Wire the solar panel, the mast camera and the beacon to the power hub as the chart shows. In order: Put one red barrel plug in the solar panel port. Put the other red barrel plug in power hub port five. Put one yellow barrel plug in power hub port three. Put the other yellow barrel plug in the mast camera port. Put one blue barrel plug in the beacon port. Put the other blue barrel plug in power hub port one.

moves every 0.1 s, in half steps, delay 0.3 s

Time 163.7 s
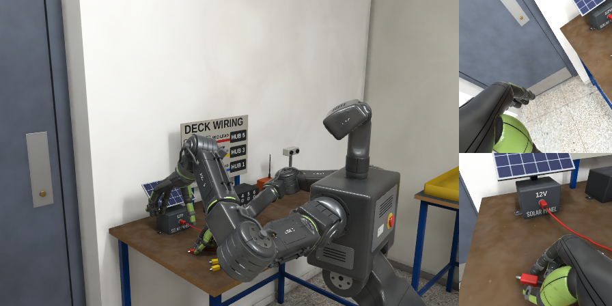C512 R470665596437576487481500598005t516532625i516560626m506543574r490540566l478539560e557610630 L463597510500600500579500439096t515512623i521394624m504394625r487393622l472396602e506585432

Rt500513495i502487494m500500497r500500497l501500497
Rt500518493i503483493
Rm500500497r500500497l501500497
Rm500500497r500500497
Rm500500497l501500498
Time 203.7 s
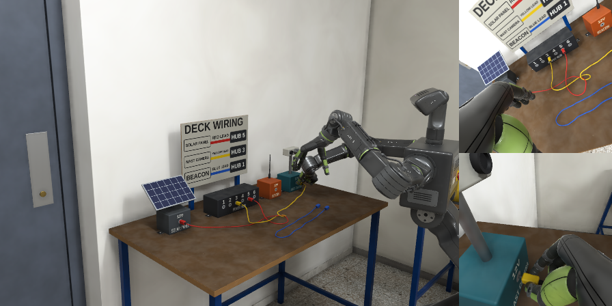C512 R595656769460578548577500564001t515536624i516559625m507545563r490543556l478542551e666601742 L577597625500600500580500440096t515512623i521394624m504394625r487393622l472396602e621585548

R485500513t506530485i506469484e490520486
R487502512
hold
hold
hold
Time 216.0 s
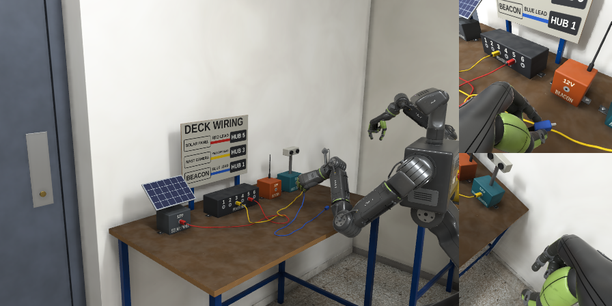C512 R694598781500600500420500560017t515524624i515570626m507544574r490540566l479539560e776593765 L587647722487576564598500519002t516465625i516441626m507455564r490458557l478459552e616655633

L475500520500462500500
L474500518500462500500
L474504518500464500500t502490497i502510497r500499500e506462553
L470514524500466500500t502491497e495452545
L465524530500472500500e492450542
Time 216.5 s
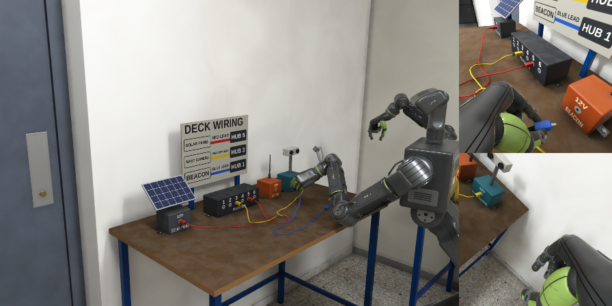C512 R694598781500600500420500560017t515524624i515570626m507544574r490540566l479539560e776593765 L579647727466576555585500553002t516465625i516441626m507455564r490458557l478459551e619650648

L470532526500484500500t501490497e492462528
L479532519t501488497i501512496e494476514
L488520508t501486496i502514495r500500499l500499500e495488506
Lt501485495i502515494m500500499
Lt501487496i502514496
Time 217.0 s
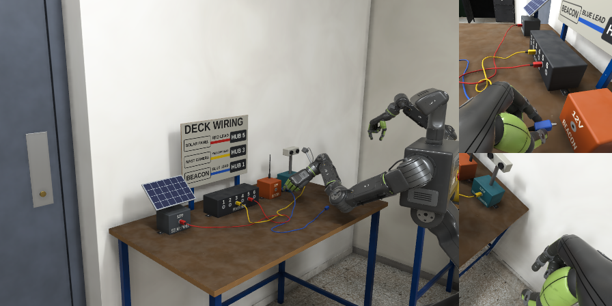C512 R694598781500600500420500560017t515524624i515570626m506544574r490540566l479539560e776593765 L570653734453577543568500574002t517465624i516441626m507455564r490457557l478459551e619639659

Lt501491497i501509497
hold
hold
Lm500500501
L499496496
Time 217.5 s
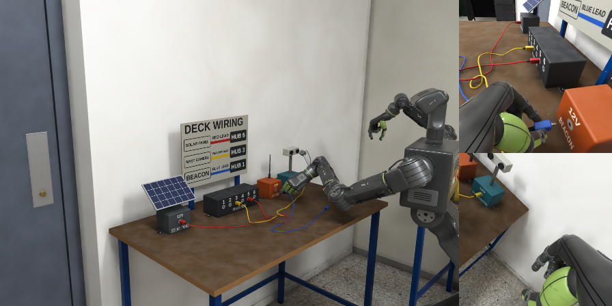C512 R694598781500600500420500560017t515524624i515570626m506544574r490540566l479539560e776593765 L569656735453577544567500574002t516465625i516441626m507455563r490457556l478458551e618638660

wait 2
L501498497
hold
L499500504
L495500516500498500500e500476519
L490500522e499466523
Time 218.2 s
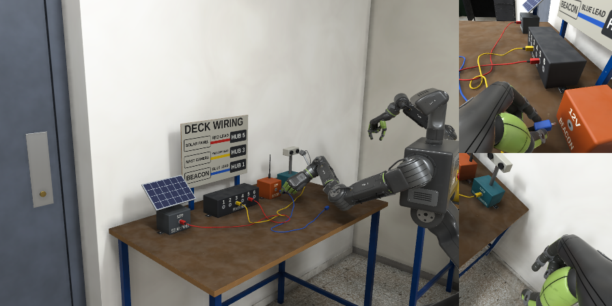C512 R694598781500600500420500560017t515524624i515570626m506544574r490540566l479539560e776593765 L569655735453577544568500574002t516465624i516441626m507455564r490457556l478458551e618638660

L487498519i502510497e500470521
L488498514t501491498e501476516
L488498510e500478515
L492496507e500482513
L495496504502500499500t502489497i501512496
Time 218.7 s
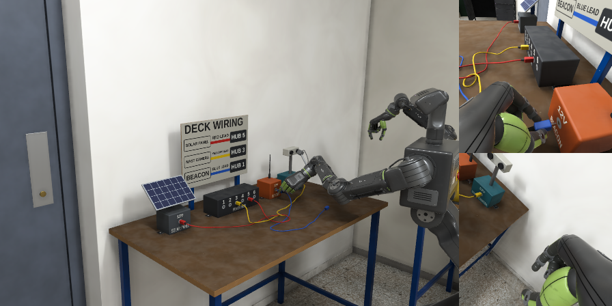C512 R694598781500600500420500560017t515524624i515570626m506544574r490540566l479539560e776593765 L566656740452577543567500574002t516465624i516441626m507455564r490457556l478458551e618632663

Lt504487496i502513496m500500499
Lt504486495i502515495
Lt505484495i503517494
L499498503t505476490i505526488m500500501
L497498505t506467484i507534482
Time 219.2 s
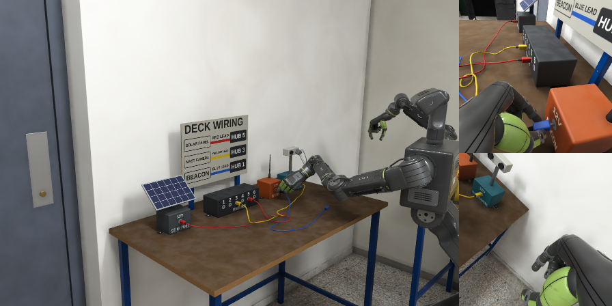C512 R694598781500600500420500560017t515524624i515570626m506544574r490540566l479539560e776593765 L565656741452577543567499575002t515465624i516441626m507455563r490457556l478458551e618629665

Lt507466483i508535481e498486507
L496498508i507535481m500500499
Lt507467484
L496498508
hold
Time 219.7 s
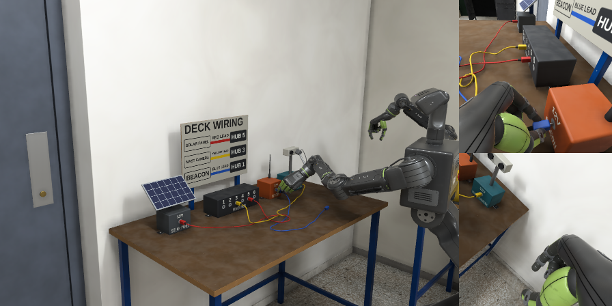C512 R694598781500600500420500560017t515524624i515570626m506544574r490540566l479539560e776593765 L565656742452577543566500575000t515463624i516441626m507455564r490457556l478458551e617628665

hold
L494498508e500490508
L493498513e501482510
L490498516e502478514
L489500518e507482517
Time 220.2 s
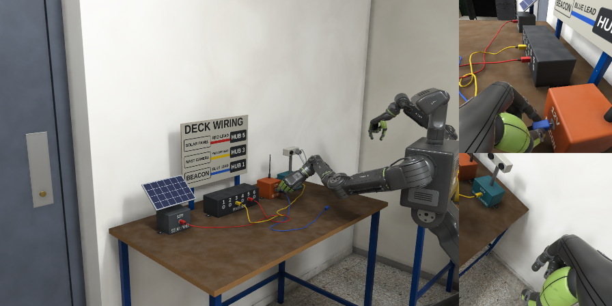C512 R694598780500600500420500560017t515524624i515570626m506544574r490540566l479539560e776593765 L565656742452577543566500575000t514463624i516441626m507455563r490457556l478458551e618627666

Lt505467483e507488515
hold
hold
hold
L497502505t505473488i506532485
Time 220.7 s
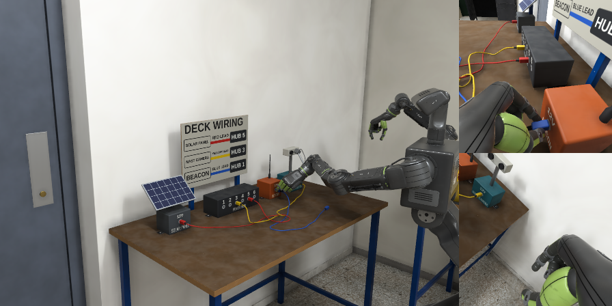C512 R695598780500600500420500560017t515524624i515570626m506544574r490540566l479539560e776593765 L564656743452577542566500575000t513462624i516441626m507455563r490457556l478458551e618624668

L500502500t505476490i505529487e492500494
L501502497t505478491i505526488e489498493
L503500495t503480492i504525490e489496493
L503500495t502481492i503523490
L503500497500500500500t502481493i504522491
Lt501484494i498520492
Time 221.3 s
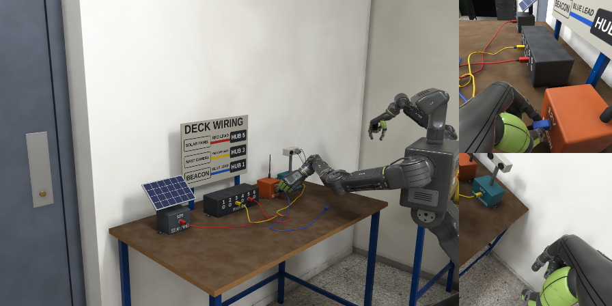C512 R694598781500600500420500560017t515524624i515570626m506544574r490540566l479539560e776593765 L564656743452577543566500575000t514463624i516440626m507455563r490457556l478458551e616624666

Lt502482494i490519492
Lt503486495i493519492
Lt503495498i506507498
Lt502500500i512501500
Lt502502500i511499500
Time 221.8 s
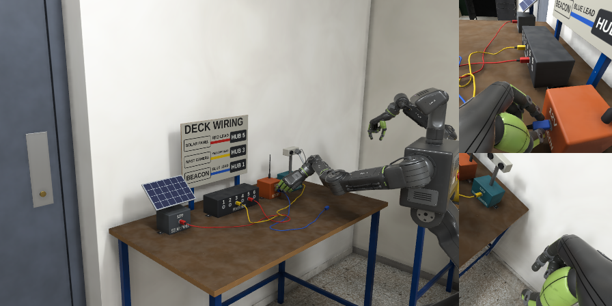C512 R694598781500600500420500560017t515524624i515570626m506544574r490540566l479539560e776593765 L564656743452576543566500575001t513464624i518441626m507455563r490457556l478458551e615623666

Lt500504500i506498499
Lt500508500i498492500m500501505r500501502l501502503
Li491491499m500501506r500502506l500501503
Lt500504500i489495500m500500506r500501504l501502505
Li493500500m499500506l500501503
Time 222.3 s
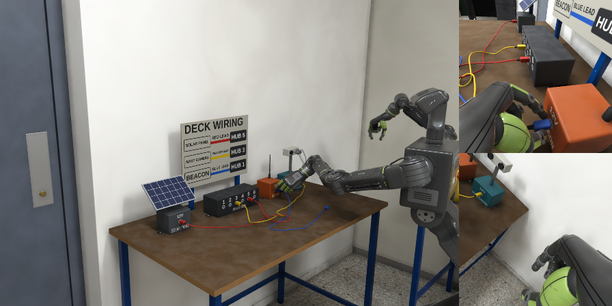C512 R694598781500600500420500560017t515524624i515570626m506544574r490540566l479539560e776593765 L565656743452577543566500575004t515467624i529439626m507455563r490457556l478458551e615624666

Li496502500m499500505r500500502
Li497501499m500500504l500500502
Lr500500502
Li499500500m500500501r500500502l501500502
L501498496506500505500i499500500r500500502
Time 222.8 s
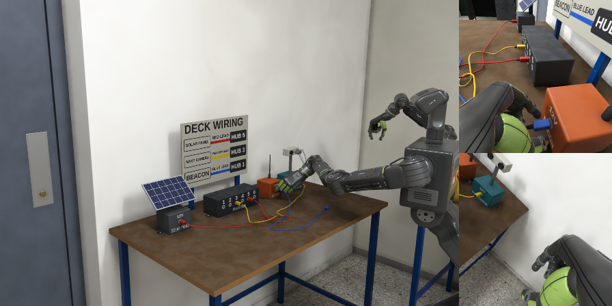C512 R694598781500600500420500560017t515524624i515570626m507544574r490540566l479539560e776593765 L565656743452577543566500575013t515473624i518433626m506456572r490459561l478460556e615624666

L500500494509502510500r500500502l501500501e488508487
L502502493513502515500e483508480
L502502493515502516500r500501501
L502502493513502515500r500501501
L502502493510500512500
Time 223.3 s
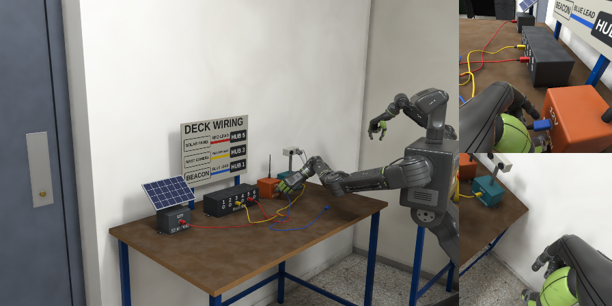C512 R694598781500600500420500560017t515524624i515570626m506544574r490540566l479539560e776593765 L565656742450573546567500574013t515473624i515433625m506456574r490459565l479461559e614625664

L501498497
L499498498503500501500
hold
hold
Lt500496500i500504500
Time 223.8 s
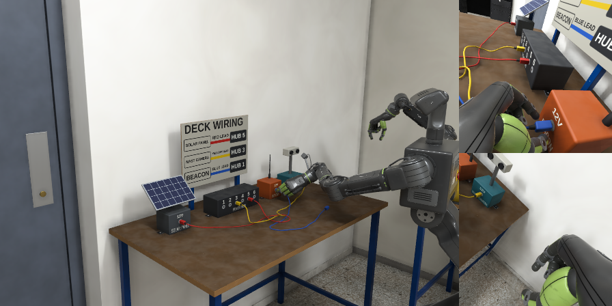C512 R694598781500600500420500560017t515524624i515570626m506544574r490540566l479539560e776593765 L565656742442562553567500574013t515473624i515433625m506456574r490460566l479461559e612628660

hold
Lt500496500i500504500
Lt500496500i500504500
Lt500496500i501504500
Lt500496500i501505500
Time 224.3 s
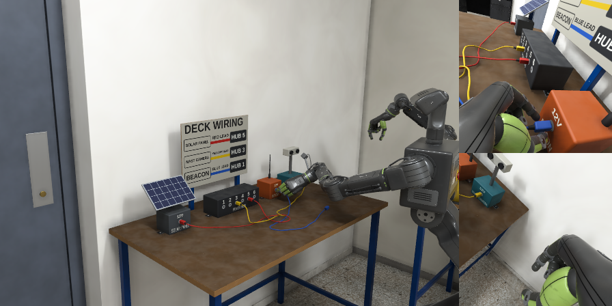C512 R694598781500600500420500560017t515524624i515570626m506544574r490540566l479539560e776593765 L564656742442562553567500574009t515470624i515436625m506456574r490460566l479461559e612628660

Lt500501500i501505500
Lt500497499i500503499
L501498497t501489497i501510497m500500498r500500498l500500499
Lt501482495i502515494m500500497r500500497l500500497
Lt502481494i503517494m500500497r500500497
Lm500500497r500500497l501500498
